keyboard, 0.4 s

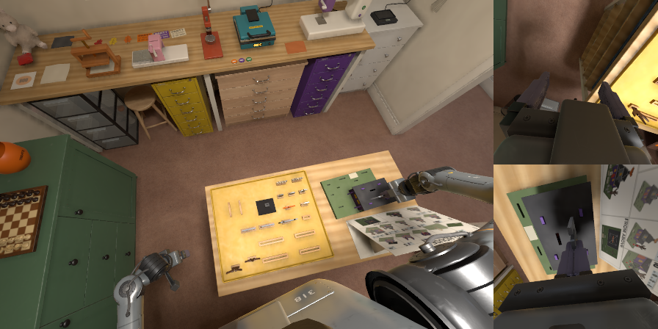R 673 880 182, 0 100 0, 27 0 -96, 5. L -308 893 -98, 0 100 0, 89 0 45, 93. Base. Head -23 69. Camera 1051, 0 93 36, 100 0 0

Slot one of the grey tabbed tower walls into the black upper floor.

R> f6 x5
